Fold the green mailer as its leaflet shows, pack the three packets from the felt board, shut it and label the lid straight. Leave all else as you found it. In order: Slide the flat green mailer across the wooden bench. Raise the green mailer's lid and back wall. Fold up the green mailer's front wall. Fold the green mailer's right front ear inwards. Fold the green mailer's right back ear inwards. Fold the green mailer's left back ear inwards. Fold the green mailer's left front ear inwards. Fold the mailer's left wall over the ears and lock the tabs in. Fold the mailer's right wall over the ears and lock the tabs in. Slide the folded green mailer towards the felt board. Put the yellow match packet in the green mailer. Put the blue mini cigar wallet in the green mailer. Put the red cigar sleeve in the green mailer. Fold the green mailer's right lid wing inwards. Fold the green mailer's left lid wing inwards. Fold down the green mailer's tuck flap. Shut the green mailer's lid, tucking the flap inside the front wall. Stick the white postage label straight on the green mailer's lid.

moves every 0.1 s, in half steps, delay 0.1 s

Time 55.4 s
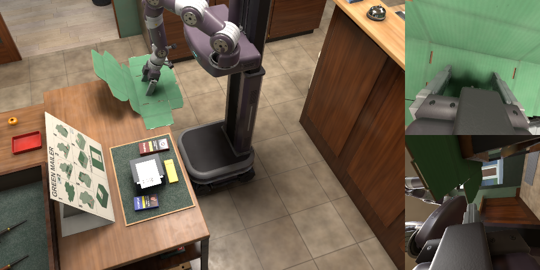C551 R450819634531476408507597477000e433765687 L429812578461591487469500595094e455691584

R514498463500504500500
R529498428
R533496416500504500500
R533496422502506500500
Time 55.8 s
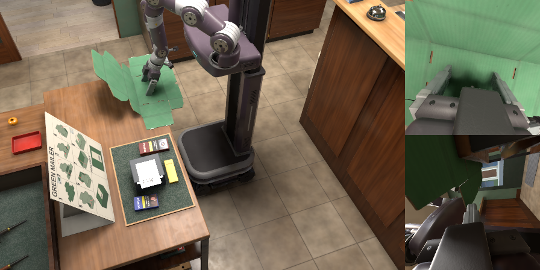C551 R454819624529475408507597476000e430765681 L429812578461591487469500595094e455691584

R528496432
R520492443
R512480465500506500500
R507468484502512500500
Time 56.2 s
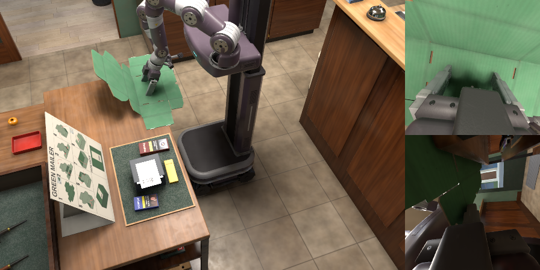C551 R459818611527476407507597477000e426765672 L429812578461591487469500595094e455691584

R502458496506518500500
R498452498508522503500
R490450495516524503500
R480450493526524504500
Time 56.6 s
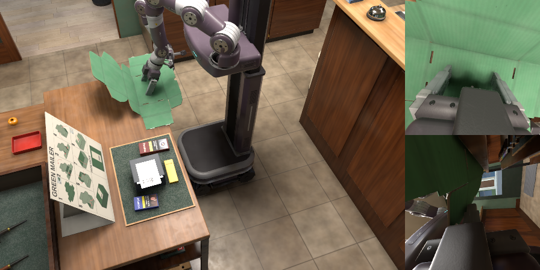C551 R458810610513482403503598482000e425755680 L429811578461591487469500595094e456690584

R470452492532518504500
R463458490536510502500
R455466487536500502500
R453476485530492502500
